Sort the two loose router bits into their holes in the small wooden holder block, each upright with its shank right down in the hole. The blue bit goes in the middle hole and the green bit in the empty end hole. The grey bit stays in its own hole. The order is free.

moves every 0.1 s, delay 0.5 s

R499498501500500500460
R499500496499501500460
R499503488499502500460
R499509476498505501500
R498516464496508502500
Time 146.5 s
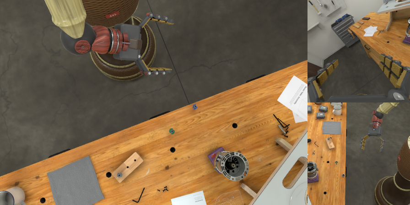C582 R517660311584553513492536407132e450539364

R496522458494512503460
R495527457493515504460
R494529458492516505460
R494531461492517506460
R495531462492517507460
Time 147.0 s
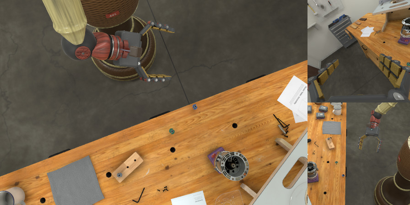C582 R517663304583554508487533407127e450541361

R496532464493517507460
R496534464493518508463
R497536463494517508500
R499536465495515507500
R500536467495514507500
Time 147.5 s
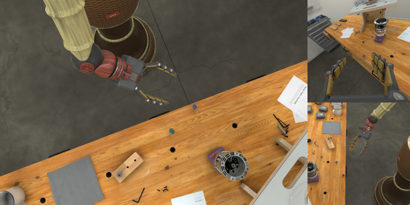C582 R515679281577560480461520410084e452549352

R502533473496511506500
R504527481498508504500
R504520488
R504513494499502501500
R502507498
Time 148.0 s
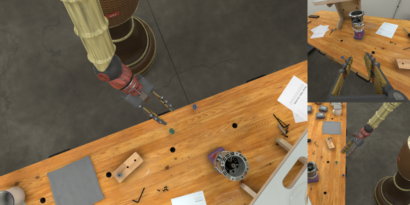C582 R514698261561566455436506423042e459561345

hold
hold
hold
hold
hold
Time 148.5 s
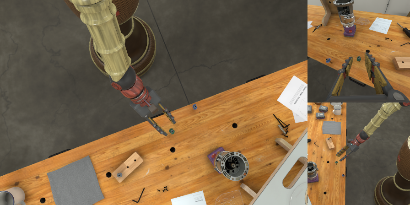C582 R517711252553567448429501429042e465573340

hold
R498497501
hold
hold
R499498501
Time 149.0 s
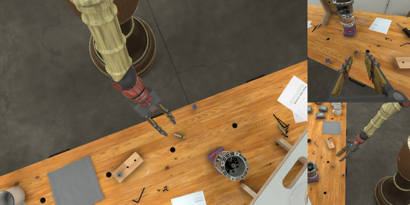C582 R517711252552567448429500429042e465574340

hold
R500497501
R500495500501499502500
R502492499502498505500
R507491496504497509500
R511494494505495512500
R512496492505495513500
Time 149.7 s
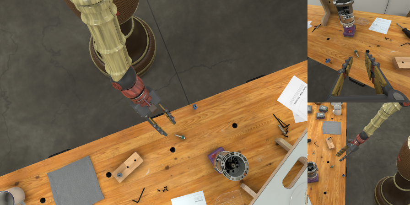C582 R517710252552567448429500429042e465573340

R510499493506495513500
R508498494505495511500
R505499496504496509500
R504499498504496507500
R504498498503497506500
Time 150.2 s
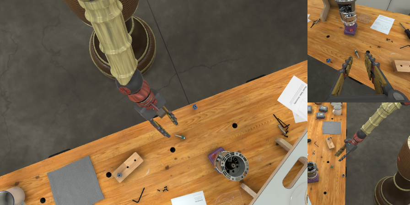C582 R520708251546575454433496426042e469569339

R505499498503497506500
R505500498504496507500
R505500497504495507500
R504500495505495508500
R506502495507495510500
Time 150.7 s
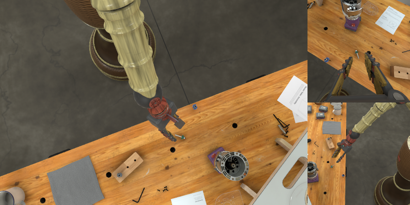C582 R524708247534587465441491420042e477564331

R508502493508494512500
R509504493509492513500
R509504492509492513500
R509505494508492512500
R509506494508493511500
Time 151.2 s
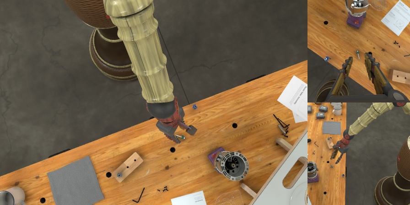C582 R528709246525593474448490415042e481567329

R507506496507495508500
R504508498506496506500
R502507499503497504500
R500506500501498502500
hold
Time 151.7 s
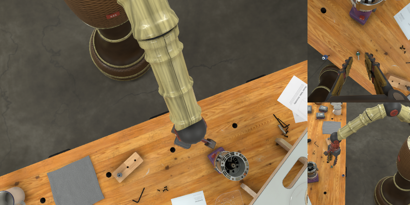C582 R534712241503600493463495407042e492586323

R498499501
hold
hold
R500505501501500500496
R500511502501501500500
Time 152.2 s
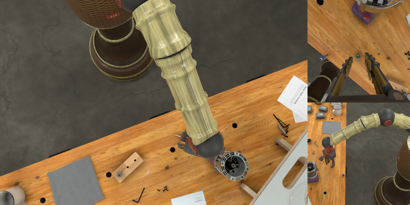C582 R536717240494600501469499405042e495596321

R500515502
R499513501
R499510502500501499500
R498508502
R498506501500500500500
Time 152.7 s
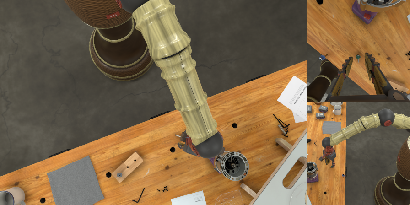C582 R536718240494600502469500405042e496599320

R498504501
hold
R499498501
R499498501499500500476
hold
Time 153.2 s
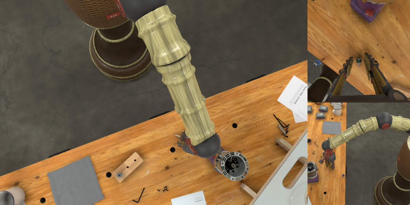C582 R536725240494600502467500406038e496603319

hold
hold
hold
hold
hold
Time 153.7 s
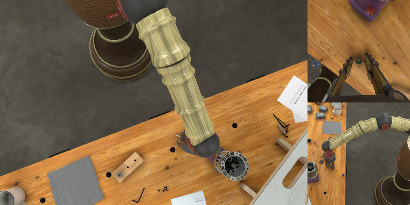C582 R536727240494600502468500405038e496604319

hold
hold
hold
hold
hold
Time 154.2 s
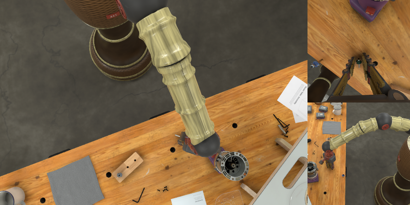C582 R536727240494600502468500405024e496604319

R498497502
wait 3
R498498501
R498496501
R497489501
R495481500
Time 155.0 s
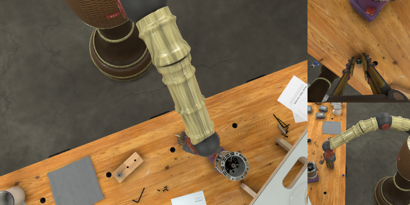C582 R536726240494600502468500405023e496603319

R486473495498501498500
R476471490496503497500
R472476489492506494500
R474484492489508492500
R478489494487509490500
R481491494487509490500
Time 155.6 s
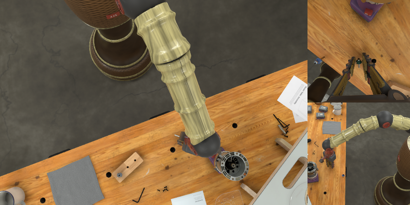C582 R534720239494600500467499406023e494597320

R482493494487509489500
R482493495488509489500
R483494496489508489500
R486495497490507490500
R488496497492505492500
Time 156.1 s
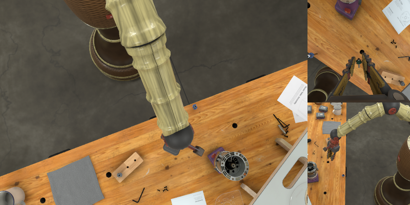C582 R522712234508598481453487413023e483578323

R491496498494504494500
R492497499496503495500
R494498500497502496500
R494498501497502496500
R493498501497502496500e496507500
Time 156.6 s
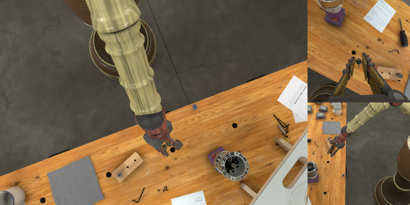C582 R515710232521590461440481423023e476570325

R492498501497502496500
R492499500496503496500
R492499500495504494500
R491498501494504493500
R490499501495503493500e490518510
